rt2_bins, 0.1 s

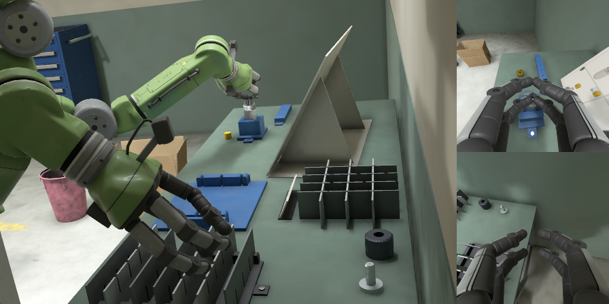R 599 -304 167, 69 16 -71, 23 -97 0, 17, tips 18 -16 146, 18 17 146, -18 17 146, -18 -17 146. L 437 606 133, 9 84 -53, 99 -11 0, 0, tips 18 6 146, 18 -7 146, -18 -7 147, -18 9 147. Base. Camera 798 -843 469, -27 91 -32, 96 25 -12

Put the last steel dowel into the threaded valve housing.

0 128 128 128 128 128 128 220 128 128 128 128 128 128 128 128 128 128 128 128 128 128 127 128 128 128 254 128 128 128 128 128 128 128 128 128 128 128 128 128 128 128
